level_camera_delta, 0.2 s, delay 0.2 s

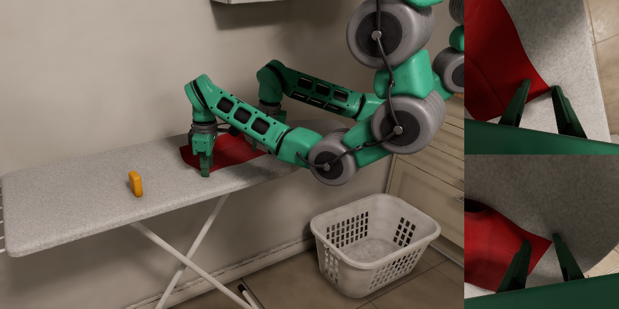R 94 569 1092, -10 99 2, 98 10 -17, 40. L -71 570 970, 1 100 9, -16 9 -98, 40. Base. Camera 1453, 0 47 88, 100 0 0

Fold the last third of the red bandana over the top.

R496491501502500514499 L501492506515500498499 B500500500
